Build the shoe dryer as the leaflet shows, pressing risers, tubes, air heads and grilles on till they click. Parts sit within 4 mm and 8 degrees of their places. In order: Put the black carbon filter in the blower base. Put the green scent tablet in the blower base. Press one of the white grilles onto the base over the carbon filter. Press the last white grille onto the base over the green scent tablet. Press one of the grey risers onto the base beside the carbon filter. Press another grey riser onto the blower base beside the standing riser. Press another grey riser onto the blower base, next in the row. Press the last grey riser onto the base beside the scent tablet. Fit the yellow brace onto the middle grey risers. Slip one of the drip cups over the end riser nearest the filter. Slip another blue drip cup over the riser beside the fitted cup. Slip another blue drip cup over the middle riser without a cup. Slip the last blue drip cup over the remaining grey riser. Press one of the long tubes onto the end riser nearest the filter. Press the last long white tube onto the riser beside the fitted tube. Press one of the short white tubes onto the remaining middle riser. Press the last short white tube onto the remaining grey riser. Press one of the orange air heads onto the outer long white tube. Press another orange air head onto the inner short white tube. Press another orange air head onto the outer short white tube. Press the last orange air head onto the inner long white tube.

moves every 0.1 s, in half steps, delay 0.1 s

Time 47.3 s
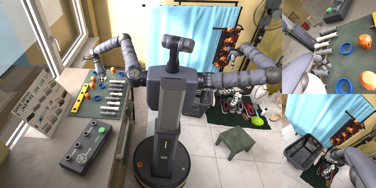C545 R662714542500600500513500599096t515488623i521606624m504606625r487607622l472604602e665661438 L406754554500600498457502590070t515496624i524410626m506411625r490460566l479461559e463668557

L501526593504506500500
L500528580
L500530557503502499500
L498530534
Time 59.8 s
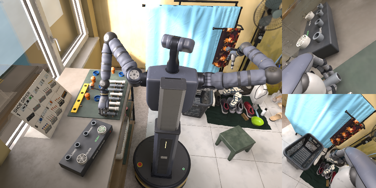C545 R662713542500600500513500599096t515488623i521606624m504606625r487607622l472604602e665661438 L420771475501600500512500599016t515469624i524438625m506438625r490460563l479461557e441659543

L500496500i498511496r500500497l500500498
L498472499r500500497l500500498
L494446499498498503500l500500498
L476430490494494513500r500499497l500499498
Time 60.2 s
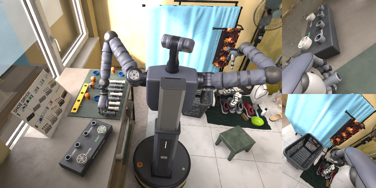C545 R662713542500600500513500599096t515488623i521606624m504606625r487607622l472604602e665661438 L419767475500600500512500599016t515469624i523438625m506438625r490460560l479460554e442657543

L453424480491490522500
L438430475487488528500e544512528
L432442474484486530500r500499499l500499498e532538536
L432450474483486532500
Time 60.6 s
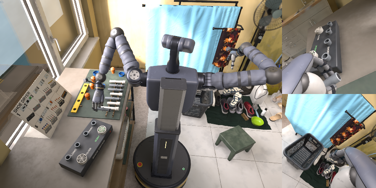C545 R662714542500600500513500599096t515488623i521606624m504606625r487607622l472604602e665661438 L408751470484598492504509600016t515469624i523438625m506438625r490459557l478459552e452652546

L433454472484486533500
L437458465486486534500t502477491r499499499
L441462458486488534500
L445466452485488535500
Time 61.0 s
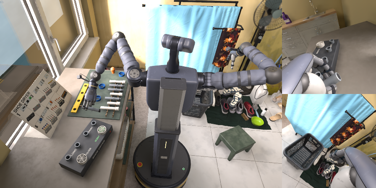C545 R662714542500600500513500599096t515488623i521606624m504606625r487607622l472604602e665661438 L393741463462590478489520597016t515469624i523438625m506438625r490458556l478458551e453663551

L451468446485490535500
L459470437486492534500
L467474428488494535500
L475478419488494538500
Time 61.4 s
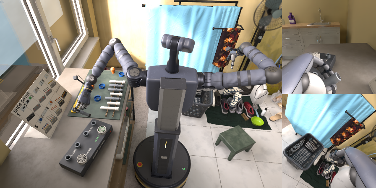C545 R662714543500600500513500599096t515488623i521606624m504606625r487607622l472604602e665661438 L382734450443575466477525594016t515469624i523438625m506438625r490458556l478458551e446675552

L482482411488496538500
L488484405489496536500
L492486403491496537500e417522436
L498486402493494538500e420518429
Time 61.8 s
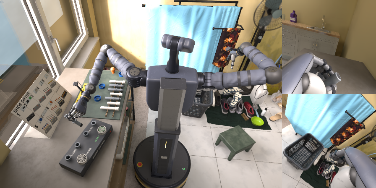C545 R662713542500600500513500599096t515488623i521606624m504606625r487607622l472604602e665661438 L378729430426553458467525591016t515469624i523438625m506438625r490458556l478458551e431682544

L503488401494494536500e423520419
L508488401496494537500e429520413
L511490403497492538500e437518409
L514492402500492538500e443512406
